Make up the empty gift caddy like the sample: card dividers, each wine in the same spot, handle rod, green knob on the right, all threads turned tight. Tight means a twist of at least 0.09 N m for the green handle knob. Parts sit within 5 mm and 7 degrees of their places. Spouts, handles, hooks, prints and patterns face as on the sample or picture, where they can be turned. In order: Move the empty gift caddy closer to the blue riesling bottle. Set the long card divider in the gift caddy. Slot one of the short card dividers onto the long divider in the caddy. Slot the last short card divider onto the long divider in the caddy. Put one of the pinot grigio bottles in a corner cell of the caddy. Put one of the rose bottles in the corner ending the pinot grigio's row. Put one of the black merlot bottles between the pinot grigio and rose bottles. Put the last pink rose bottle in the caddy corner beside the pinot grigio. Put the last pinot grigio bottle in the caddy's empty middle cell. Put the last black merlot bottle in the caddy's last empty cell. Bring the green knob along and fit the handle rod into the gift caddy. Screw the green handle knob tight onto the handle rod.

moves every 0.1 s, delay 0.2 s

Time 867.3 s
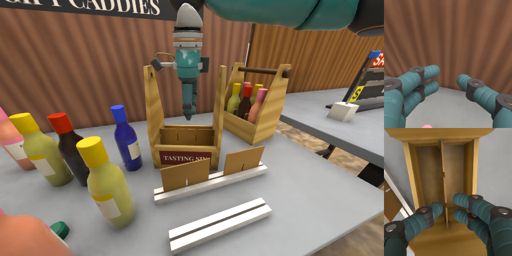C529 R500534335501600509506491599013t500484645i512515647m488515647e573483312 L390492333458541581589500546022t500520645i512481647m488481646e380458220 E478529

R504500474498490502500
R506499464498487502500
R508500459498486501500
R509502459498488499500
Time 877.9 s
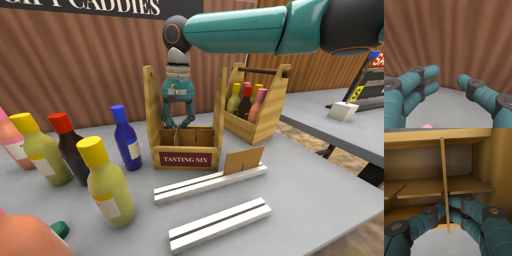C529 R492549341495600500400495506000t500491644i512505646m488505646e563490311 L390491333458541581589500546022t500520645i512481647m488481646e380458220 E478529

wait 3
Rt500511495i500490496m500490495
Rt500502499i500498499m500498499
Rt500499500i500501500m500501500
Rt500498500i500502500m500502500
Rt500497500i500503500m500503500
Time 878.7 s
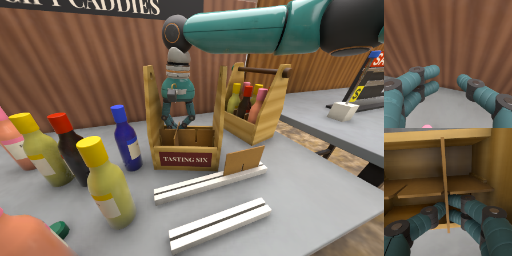C529 R492549341495600500400495506001t500489645i512507647m488507647e563490311 L390491333458541581589500546022t500520645i512481647m488481646e380457220 E478529

Rt500497500i500503500m500503500
Rm500503500
Ri500504500m500504500
hold
Ri500503500
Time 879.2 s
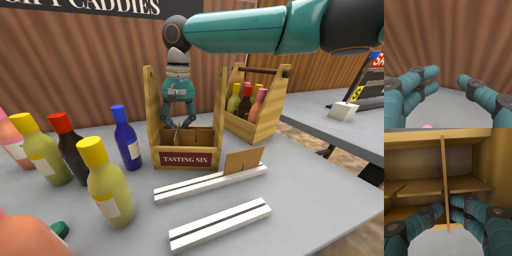C529 R492549341495600500400495506007t500486645i512510647m488510647e563490311 L390491333458541581589500546022t500520645i512481647m488481646e380457220 E478529

R500499500
R500497500m500501500
R500492500
R500482500
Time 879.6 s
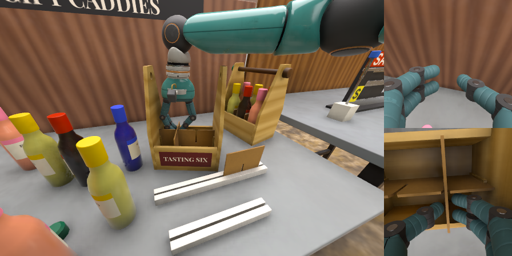C529 R492549341495600500400495506010t500486645i512513647m488513647e563490311 L390491333458541581589500546022t500520645i512481647m488481646e380457220 E478529

R500475500
R500475500
R501480500
R500485501
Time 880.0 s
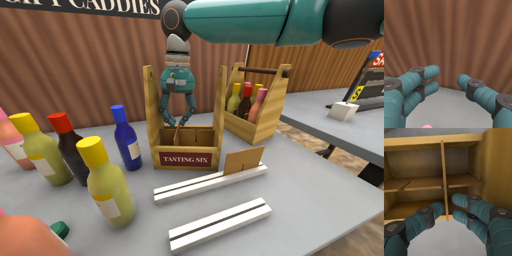C529 R492541341495600500400495506010t500486645i512513647m488513647e564485312 L390491333458541581589500546022t500520645i512481647m488481646e380457220 E478529

R500492501
R500497500
hold
hold
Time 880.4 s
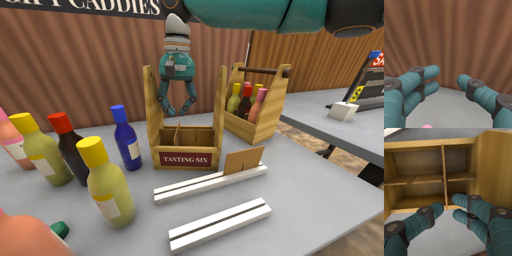C529 R492535341495600500400495506010t500486645i512513647m488513647e564483313 L390491333458541581589500546022t500520645i512481647m488481646e380458220 E478529

hold
R502497499499501500500t500492501i500507500m500507500
R506491499498503499500t500490501i500510500m500510500
R510481498497506500500m500508500
R513471496496509500500t500496500
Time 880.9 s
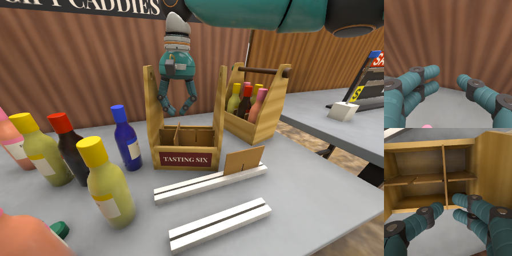C529 R493534341495600499400495507017t500482646i512516647m488517647e564482313 L390491333458541581589500546022t500520645i512481647m488481646e380457220 E478529

R516460495495512501500
R516454494495514503500
R517452492499515506500e526479499
R518452491503515508500
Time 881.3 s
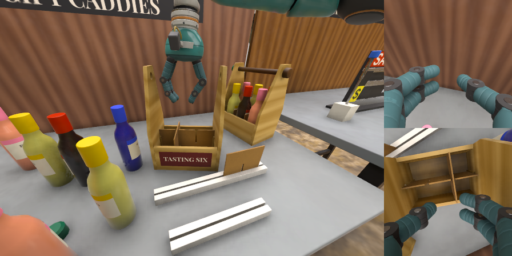C529 R499519339493600493403495523029t500476646i512523647m488523647e571476313 L390491333458541581589500546022t500520645i512481647m488481646e380457220 E478529

R522456489506515511500
R527465487508514512500
R534477484508513511500
R540487481505513510500
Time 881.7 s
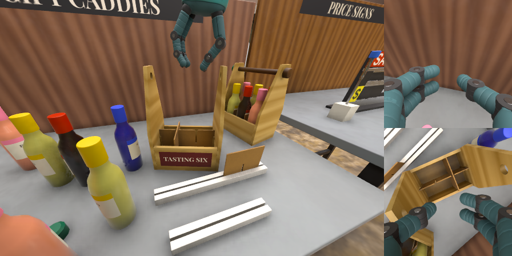C529 R507499335478598503412479543030t500476646i512523647m488523647e589469310 L390492333458541581589500546022t500520645i512481647m488481646e380458220 E478529

R545494479500513507500
R546499479493513504500
R543506481483513503500
R538513485474513502500
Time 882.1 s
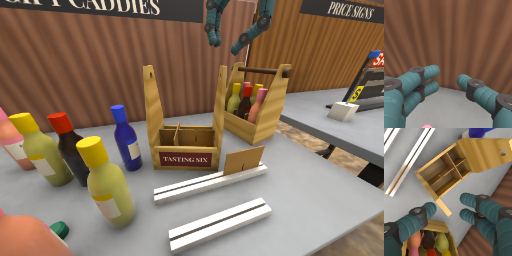C529 R525494326468594514426466558030t500476646i512523647m488523647e613466297 L390491333458541581589500546022t500520645i512481647m488481646e380458220 E478529

R530524490471514503500
R522535493472514504500
R515545495479514505500e516508484
R511550496488515506500
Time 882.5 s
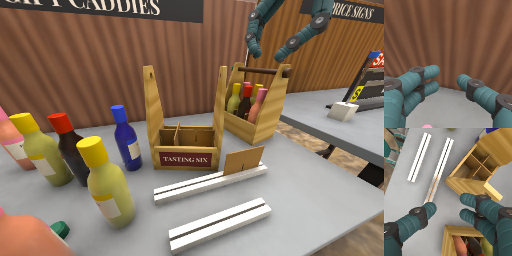C529 R540502319463592486442489581030t500476646i512523647m488523647e624467288 L390492333458541581589500546022t500520645i512481647m488481646e380458220 E478529

R509552495494515507500
R507551495497513506500
R504546496498511505500
R502538497499508504500
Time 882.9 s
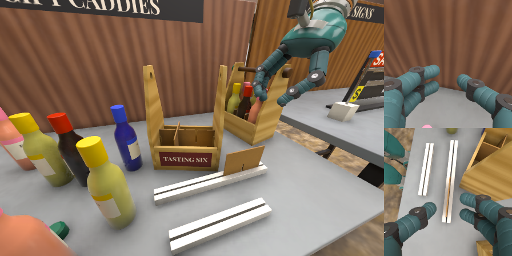C529 R544524317450584480462499592030t500476646i512523647m488523647e631470280 L390491333458541581589500546022t500520645i512481647m488481646e380458220 E478529

R500526498499504502500
R498516498
R499508499
hold
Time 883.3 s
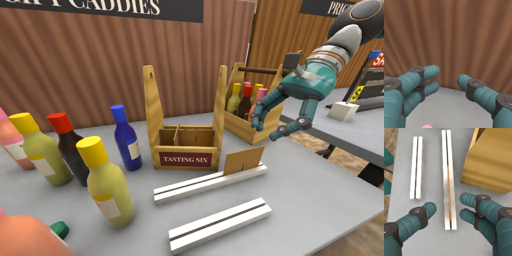C529 R545538316445582483471500596030t500476646i512523647m488523647e632475278 L390491333458541581589500546022t500520645i512481647m488481646e380457220 E478529

hold
hold
R498503501t500506500i500495500m500495500
R497508501
R496514500t500506500i500495500m500495500
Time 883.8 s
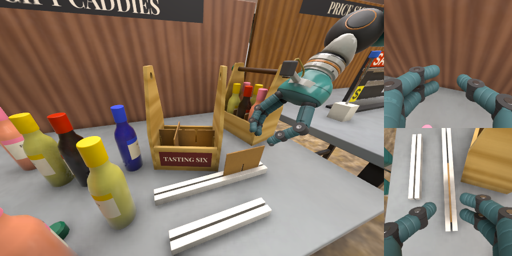C529 R545540316445582484471500596029t500476646i512523647m488523647e632475278 L390491333458541581589500546022t500520645i512481647m488481646e380457220 E478529

R496518500t500506500i500495500m500495500
R496518500t500506500i500495500m500495500
R496516500t500506500i500495500m500495500
R497512499t500506500i500495500m500495500
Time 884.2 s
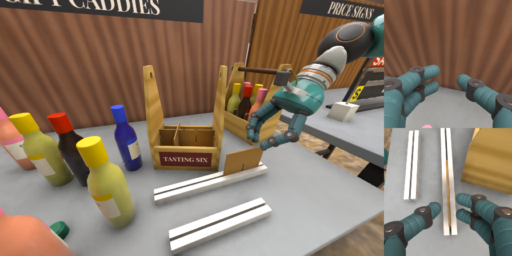C529 R543546316445582483471500596015t500484646i512517647m488516647e630481279 L390491333458541581589500546022t500520645i512481647m488481646e380458220 E478529

R498508499t500506500i500495500m500495500
Rt500506500i500495500m500495500
R500501500i500495500m500494500
Rt500502499i500499499m500499499
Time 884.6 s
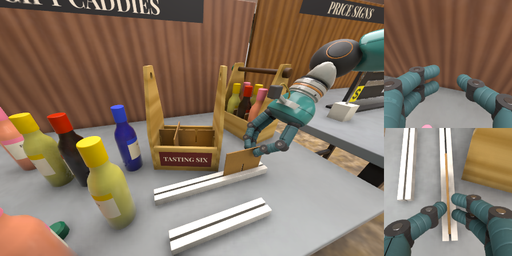C529 R542551316445582483471500596002t500492646i512511647m488511647e630484280 L390491333458541581589500546022t500520645i512481647m488481646e380457220 E478529

Rt500509495i500494497m500493497
Rt500517490i500488494m500488494
Rt500521488i500484493m500483492
R500499500i500484493
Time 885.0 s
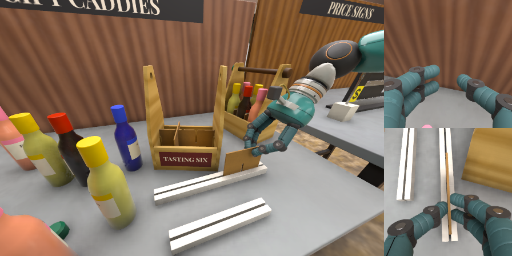C529 R542551316445582483471500596000t500494645i512510646m488509647e630484280 L390491333458541581589500546022t500520645i512481647m488481646e380458220 E478529

R500494500
R500486500
R500475500
R500465500500499500500
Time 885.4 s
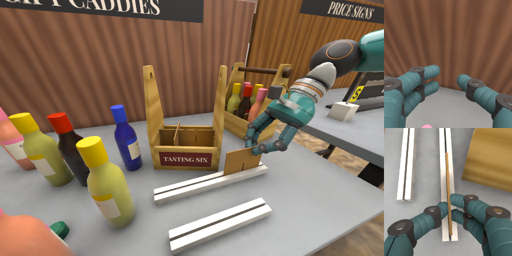C529 R542549316445582483471500596000t500494645i512509646m488509646e630482280 L390491333458541581589500546022t500520645i512481647m488481646e380458220 E478529

R500461499500494500500
R500463498500488500500
R499470497500482500500
R499476496501477500500e488502515
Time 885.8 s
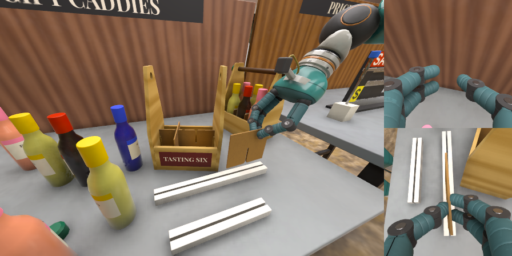C529 R542534316446582480465499594000t500494645i512509646m488509646e630475280 L390491333458541581589500546022t500520645i512481647m488481646e380458220 E478529

R499481495506473499500e487501515
R498483494511472498500
R498483494512472498500 L500499500
R499484493511471498500
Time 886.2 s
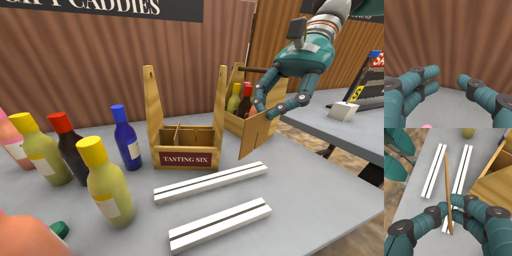C529 R542524313457584468434495575000t500494645i512509646m488509646e625475286 L390491333458541581589500546022t500520645i512481647m488481646e380457220 E478529

R499483494508471497500
R498483494505472496500
R498484494502472496500
R498484493501472496500e477494519
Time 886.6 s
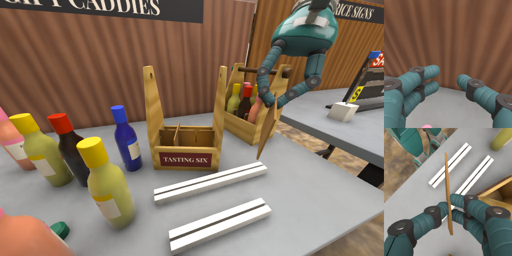C529 R542517310475591466408489538000t500494645i512509646m488509646e618476293 L390492333458541581589500546022t500520645i512481647m488481646e380458220 E478529

R498483494501472496500e479481517
R498483494501472495500e480474514
R498483493501472495500e479472512
R498484492501472496500e481472509
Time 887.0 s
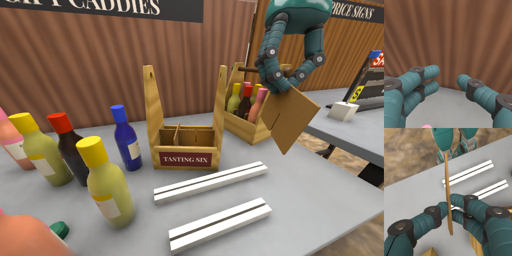C529 R541509307497592461400495496000t500494645i512509646m488509646e609469300 L390491333458541581589500546022t500520645i512481647m488481646e380457220 E478529

R497485493501472496500e481473508
R494485493501473497500e479472507
R488487492501472497500e474472508
R482489492502472497500e469473508
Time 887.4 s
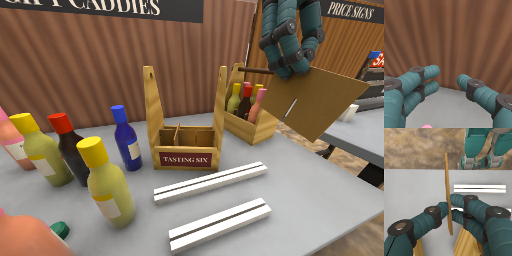C529 R540502304519592467411502455000t500494645i512509646m488509646e600457304 L390492333458541581589500546022t500520645i512481647m488481646e380458220 E478529

R476491492502472497500e465471506
R473493492502472498500e461469503
R471497494502472498500e458471501
R469500497502472498500e457473499
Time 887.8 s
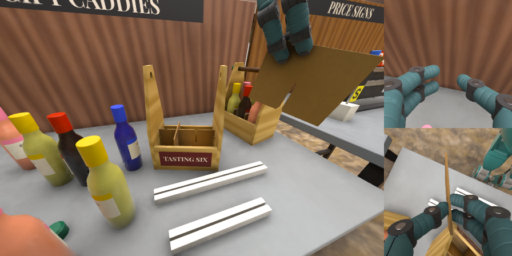C529 R531497301536592483442508419000t500494645i512509646m488509646e584444307 L390491333458541581589500546022t500520645i512481647m488481646e380457220 E478529

R468501500502472498500e457473495
R467503502502472498500e457479494
R466503503502472498500e458484492
R467505503502472497500e461489492
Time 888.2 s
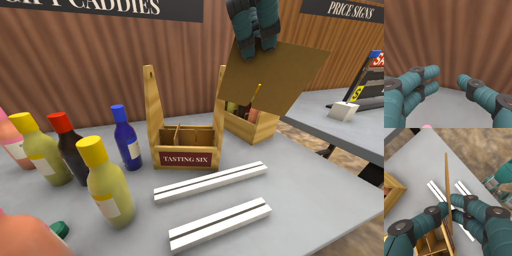C529 R518497301542591501477511403000t500494645i512509646m488509646e565432305 L390491333458541581589500546022t500520645i512481647m488481646e380457220 E478529

R470506506501471495500e465496494
R475510509499471494500e469506498
R483513515498472493500t500519490m500483492e478504498
R491516521498472492500e485499496
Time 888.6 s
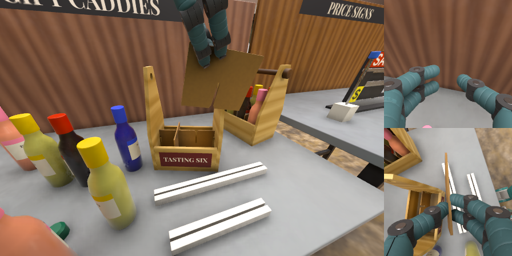C529 R505500303544587521521513403000t500494645i512509646m488509646e549431303 L390492333458541581589500546022t500520645i512481647m488481646e380458220 E478529

R498520526498471492500e495505501
R502521529498471493500e505510506
R505523530498472495500
R505523528498473497500
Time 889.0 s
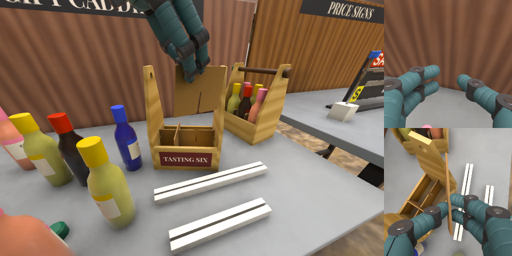C529 R501507314542583537561505421000t500494645i512509646m488508646e546434304 L390491333458541581589500546022t500520645i512481647m488481646e380458220 E478529

R504523523499477499500
R503522517500483500500e515516509
R502518510500490500500
R501513505500495500500
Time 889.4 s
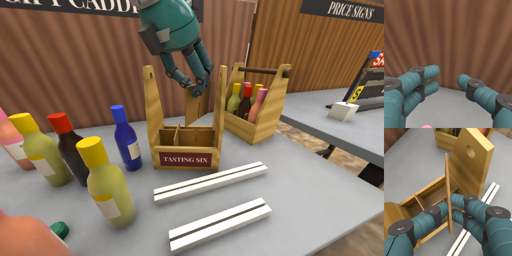C529 R503517326530582549585500448000t500494645i512509646m488508646e553440308 L390491333458541581589500546022t500520645i512481647m488481646e380458220 E478529

hold
hold
R500500499
hold
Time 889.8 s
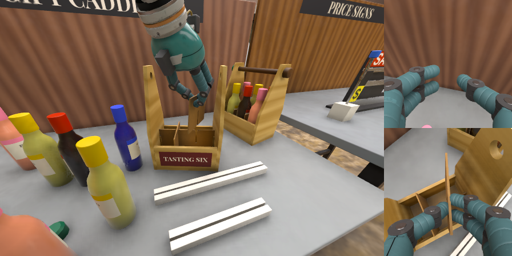C529 R503522328526582551589500454000t500494645i512509646m488508646e554442308 L390491333458541581589500546022t500520645i512481647m488481646e380457220 E478529

R500500500500499500500
R500500500500497500500
R501501501499495500500
R502502501497490499500
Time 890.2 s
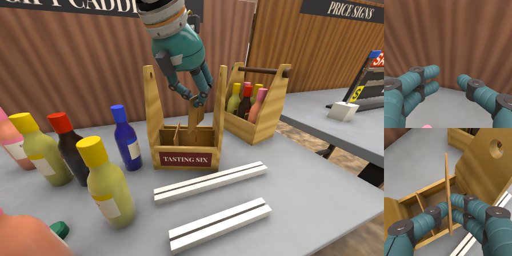C529 R503522328525582551590500456000t500494645i512509646m488508646e555442309 L390491333458541581589500546022t500520645i512481647m488481646e380457220 E478529

R502503501496485499500
R503503501496483499500
R503503501496482499500
R502503501496484499500
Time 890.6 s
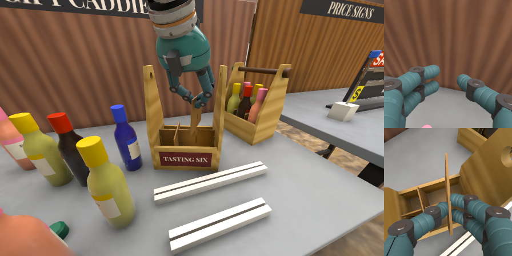C529 R504523328516584552597497475000t500494645i512509646m488508646e561441309 L390491333458541581589500546022t500520645i512481647m488481646e380457220 E478529

R502504501497488499500
R501505501498493499500
R500505501
R500505500
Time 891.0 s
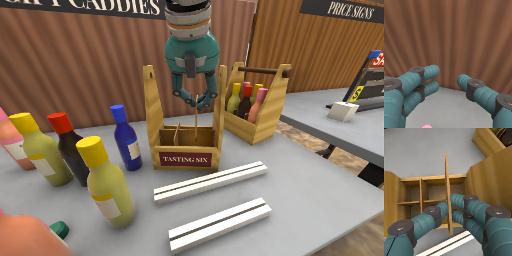C529 R504525329508586550600494493000t500494645i512509646m488508646e566442309 L390491333458541581589500546022t500520645i512481647m488481646e380457220 E478529

R500506500
R500506500
R500506500
R501508500
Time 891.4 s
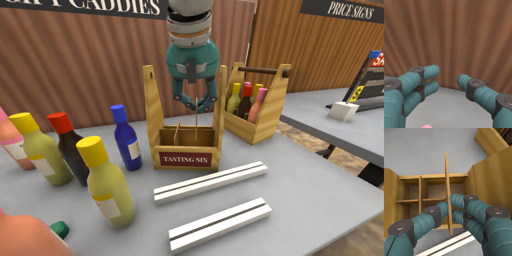C529 R504527329508586550600494493000t500495645i512509646m488508646e565443310 L390491333458541581589500546022t500520645i512481647m488481646e380457220 E478529

R501508501
R501508502
R501508502
R501507502500500500500
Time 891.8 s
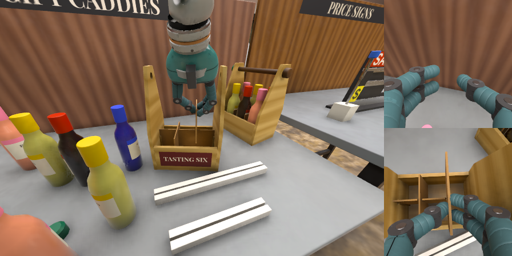C529 R504529329508586550600494493000t500495645i512509646m488508646e565445310 L390492333458541581589500546022t500520645i512481647m488481646e380458220 E478529

R500507502501500500500
R500507500502500500500
R500507498503500500500
R501507497504500500500
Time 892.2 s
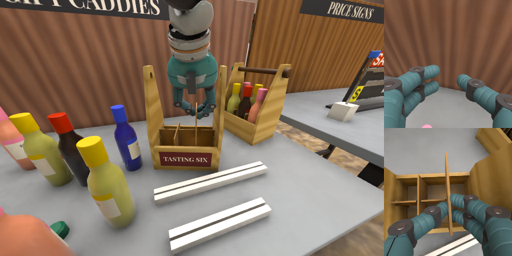C529 R504531330508585552600494493000t500495645i512509646m488508646e564446311 L390491333458541581589500546022t500520645i512481647m488481646e380458220 E478529

R501507496504500500500
R500507496504500500500
R500507497503500500500
R501506498
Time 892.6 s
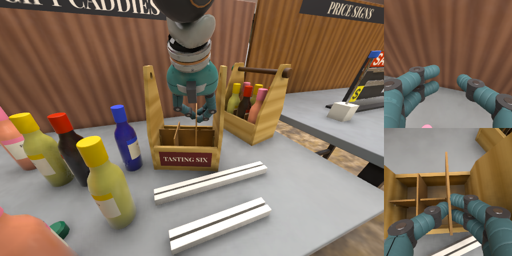C529 R504533328508582557600495493000t500495645i512509646m488509646e561447311 L390491333458541581589500546022t500520645i512481647m488481646e380458220 E478529

R501504499501500500500
hold
hold
hold
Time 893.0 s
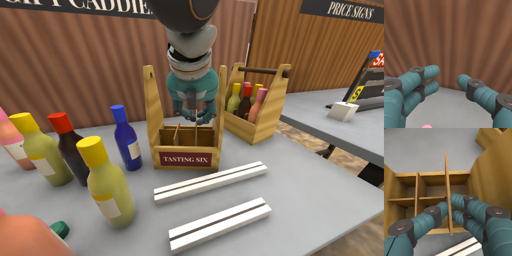C529 R504534327508580559600495493000t500495645i512509646m488508646e560448311 L390491333458541581589500546022t500520645i512481647m488481646e380458220 E478529

R500504500
R500507500
R501511501
R501515501
R501517501
